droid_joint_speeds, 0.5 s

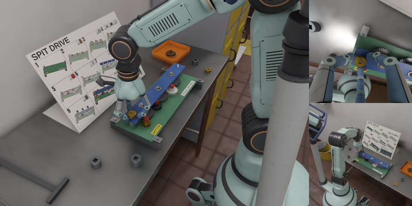R joints -16 -2 117 -4 56 119, 345 98 955, -1 -1 -100, -19 -98 1, 36, tips 0 -26 146, 22 13 146, -22 13 147. Torso joints 164. Base. Camera 9 547 1499, 36 -65 -67, -87 -50 1

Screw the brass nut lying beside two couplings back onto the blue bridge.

[0.00, 0.00, 0.00, 0.00, -0.01, -2.23, 0.75, 0.000, 0.000, 0.000, 0.000, 0.000, 0.000, 0.000, 0.000, 0.000, 0.000, 0.000, 0.000, 0.000]
